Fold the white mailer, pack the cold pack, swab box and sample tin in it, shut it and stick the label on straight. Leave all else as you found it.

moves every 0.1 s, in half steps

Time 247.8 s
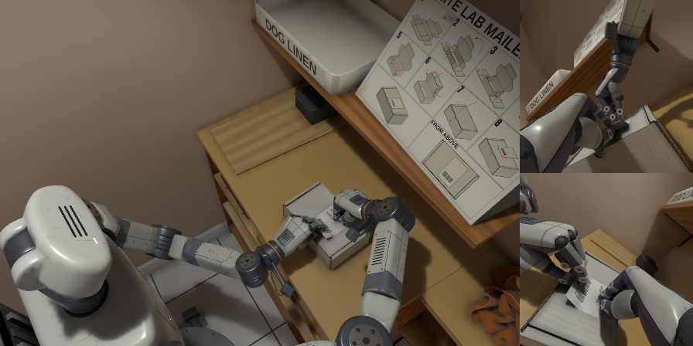C555 R536754386482598509447483583000t515543623i521551626m504548624r487551622l473553609e531701289 L521753377565558549457582462000t514461624i516442624m507455563r490457556l478458551e407769379

Lt501501500
Lt501500500i500501500
L505496504499500502500t501508500i499495500m500500502r500501502l500500502
L505488506496500505500i499496500m500501507r500502506l501502505
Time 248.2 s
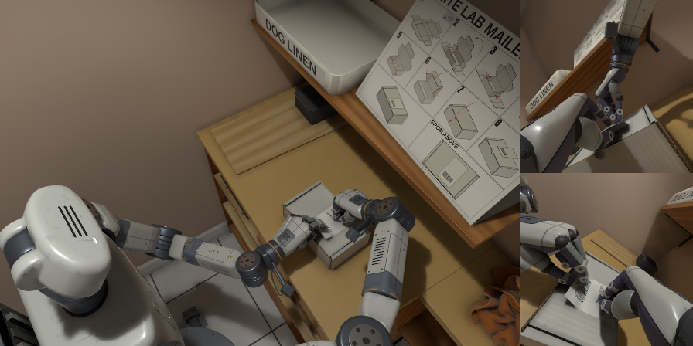C555 R536754386482598509447483583000t515543623i521551626m504548624r487551622l473553609e531701289 L521752378565558549456581461003t515466624i516441624m507455564r490457557l478458552e407769379

L504484505491500508500t501514500i499491501m500500505r500501504l500502503
L496488499487502513500t501509500i500495501m500503505r501503504l501502505
L486492492486502515500t500511499i500493500m500502504r500502504l500500503
L478494486487502517500t500508499i500495500m500501504
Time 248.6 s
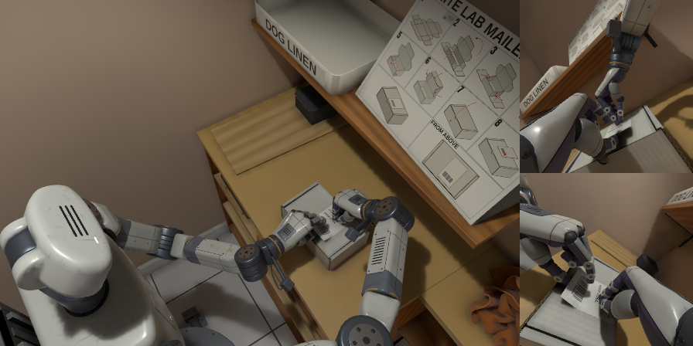C555 R535755386482598509447483583000t516544623i521552626m504547623r487551622l473553609e531701289 L520751378560567544450575456018t516478624i516433625m507458571r490460563l478460557e408769378

L471494478487502517500r500500502l500500502
L467496474487500517500t499502500r500500502l501501502
L476502482489500514500t499496501m499499501
R504522498 L489504491t500494501m499499501r500499501
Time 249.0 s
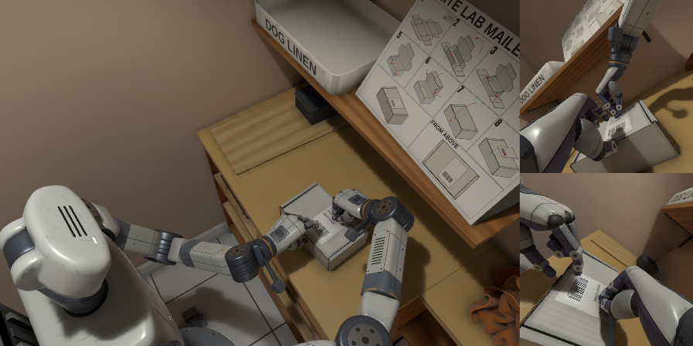C555 R535755386482598509447483583000t516545623i521552626m504547623r487551622l473553609e531702289 L514750373554575538443566451022t515480624i515430625m506457573r490461565l479461559e408770375

Lt500495501m500499501r500499501
hold
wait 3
L505504504
L506504505
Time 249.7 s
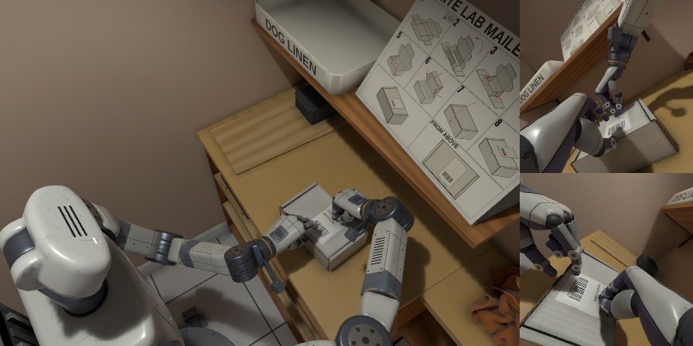C555 R535755386482598509447483583000t516544623i521552626m504547623r487551622l473553609e531702289 L514750373553576538442565451019t515476625i516430625m507456574r490460566l479461560e408770375

hold
hold
hold
R503520500498498499500 L480518487502504504500e480506507
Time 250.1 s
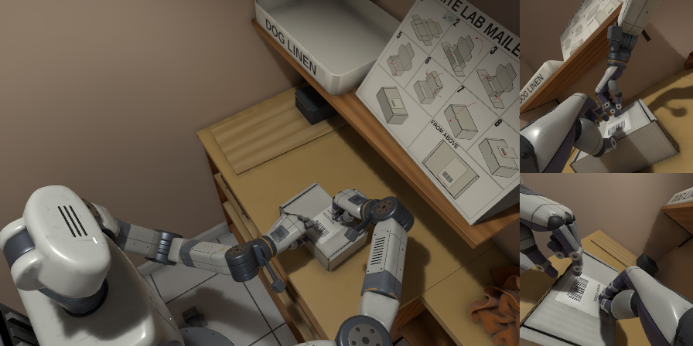C555 R535755386482598509447483583000t516544623i521552626m504547623r487551622l473553609e531702289 L514750373553576538443565451019t515476625i516430625m507456574r490460566l479461560e408770375

R500518500498496499500 L460534474504508508500
R489516494 L458554476
R478516486 L480562487
R470516477499498502500i499491496 L498558499
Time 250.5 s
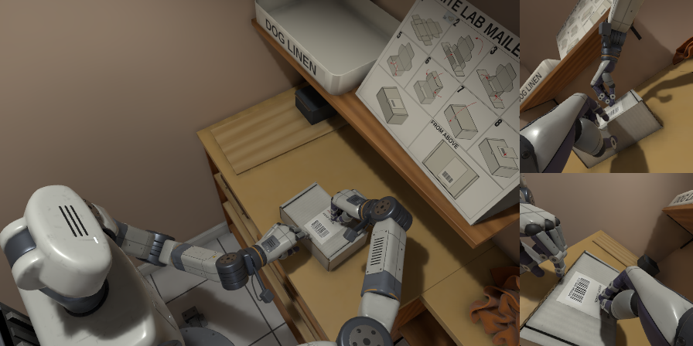C555 R533755385483598509446483582000t514545623i521552626m504547624r487551622l473553609e531701287 L508759369552577538439564454018t515476625i516430625m507456574r490460566l479461560e400772375

R464516472e510496465 L505540504
R465516470 L507534508499500504500i500503500
R466516472 L508530509i501507500
R470514474 L510528510i501509500
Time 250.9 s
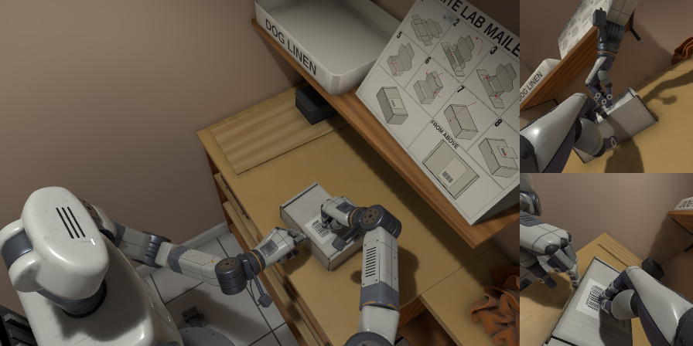C555 R526755380483598509445483582000t514544623i521550625m504547624r487551622l473553609e533700280 L507761368554575539440567455022t515477625i514423625m507456574r490460566l479461560e398773375

R470512474t502510496 Li502511500
R476512479 Li502512500
R484512485 Li502514499
R493512492t502511496 Li502515499
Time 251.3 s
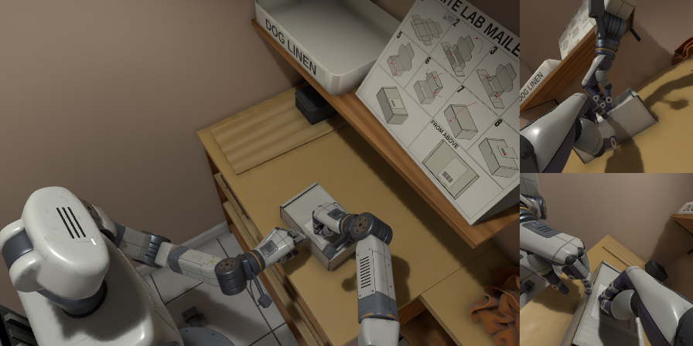C555 R521755376483598509445483582000t514543623i521550625m504547624r487551622l473553609e534700275 L507761368554574539440567456022t515477625i514424626m507456574r490460566l479461560e398773375

Li503516498
Li503517498
Li503518497
L508530509495500509500i503518497
R510496493t502510496i500495498m500501500r500501500l499501500 L503512512t500503500i503515497
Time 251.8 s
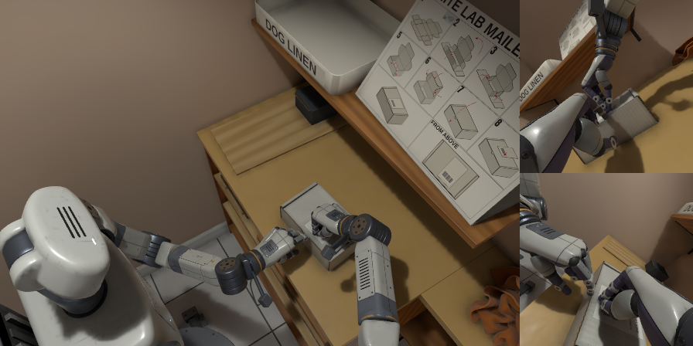C555 R520755376482598509446483582000t514543623i521550625m504547624r487551622l473553609e534700274 L508761368555574539441567456021t515477625i514425626m507456574r490460566l479461560e398773375

R523470483t502502499i500503500m500506501r500505500l499505500e503478482 L495482519495502509500e505492519
R539450469t501491501i500510500m500510501r500511500l500509500e504470468 L483456532497508508500t500506500i502512497e501486538
R548448454t501486501i500513501m500512501r501508499l500511500e504472458 L469440544496514505500e483482558
R549460442t501489501m500511501r500508500l500509500e504484452 L455444556499518502500t500505500i498489501e460478575
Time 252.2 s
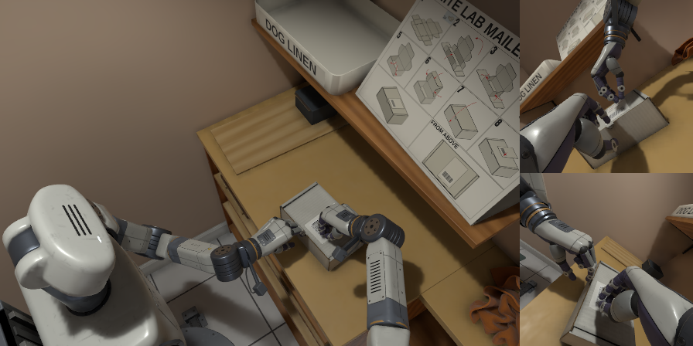C555 R526748370482598508445483582006t515536624i521557626m504557625r488560621l473562609e535696269 L505754374554577535436564458020t515482625i517437623m507456574r490460566l479461560e397771382

R553472437t500491500i500509499m500510500r500507500l500508500e502490451 L450458565499522502500i498486502e438470591
R559482437t500493500i500507499m500508500r500508501l500507500e499494452 L450472575500526500500t500503500i498486502e419458602
R559486437e499496456 L450476578500526500500e410446605
R557484435t500495500i500505500m500505500r500505500l500504500e498496460 L450478578500526500500t500503500i500495500e401430603
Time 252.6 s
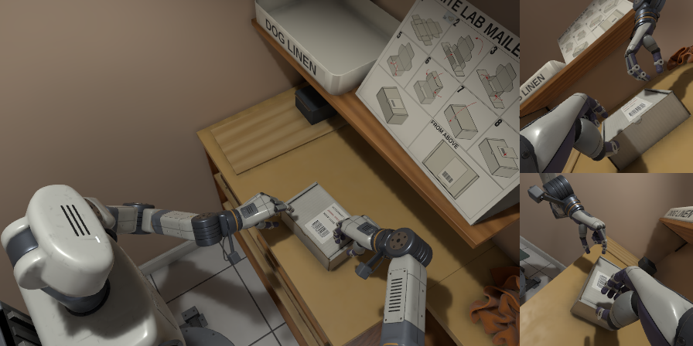C555 R537744358482598508446483582027t515526624i521568625m504568625r488568622l473571609e535694260 L495748387558577526430564468032t515485625i515421626m507456574r490460566l479461560e383764400

R554482436t500497500e496496462 L449478577500526500500e397416598
R557484435t500496500i500504500m500504500r500504500l500503500e496496466 L450480575500528500500t500503500i500497500e391402590
R557486435e496496469 L450480575500528500500e391388580
R546488450e497494478 L461482561498522499500
